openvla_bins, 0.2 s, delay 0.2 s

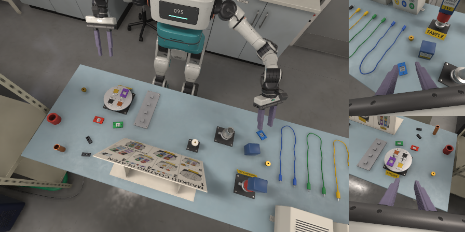R -354 -322 910, -7 85 52, -100 -7 -1, 44. L 454 47 884, 14 86 50, -94 27 -21, 50. Base. Camera 910, 4 -40 -92

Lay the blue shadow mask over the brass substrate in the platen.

128 128 128 128 128 128 87 131 136 139 130 127 125 100 128 128 128
